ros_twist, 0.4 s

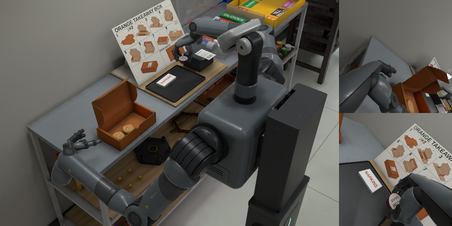R 659 -505 900, -1 -1 -100, 94 35 -1, 40, tips 17 17 123, 26 73 124, 6 74 125, -14 68 121. L 624 157 882, -11 -99 -11, -96 8 26, 96, tips 17 12 122, 29 -105 124, 6 -106 125, -18 -106 121. Base. Camera -379 865 2002, 49 -59 -65, -78 -62 -2

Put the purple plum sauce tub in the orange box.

right_twist: {linear: {x: -0.079, y: 0.203, z: 0.001}, angular: {x: 0.00, y: 0.00, z: 0.02}}
right_gripper: {position: 0.025}
right_thumb: {thumb_x: 0.000, thumb_y: 0.000, thumb_z: 0.000}
right_index: {index_x: 0.000, index_y: 0.000, index_z: 0.000}
right_middle: {middle_x: 0.000, middle_y: 0.000, middle_z: 0.000}
right_ring: {ring_x: 0.000, ring_y: 0.000, ring_z: 0.000}
left_twist: {linear: {x: 0.000, y: 0.000, z: 0.000}, angular: {x: 0.00, y: 0.00, z: 0.00}}
left_gripper: {position: 0.096}
left_thumb: {thumb_x: 0.000, thumb_y: 0.000, thumb_z: 0.000}
left_index: {index_x: 0.000, index_y: 0.000, index_z: 0.000}
left_middle: {middle_x: 0.000, middle_y: 0.000, middle_z: 0.000}
left_ring: {ring_x: 0.000, ring_y: 0.000, ring_z: 0.000}
cmd_vel: {linear: {x: 0.000, y: 0.000}, angular: {z: 0.000}}
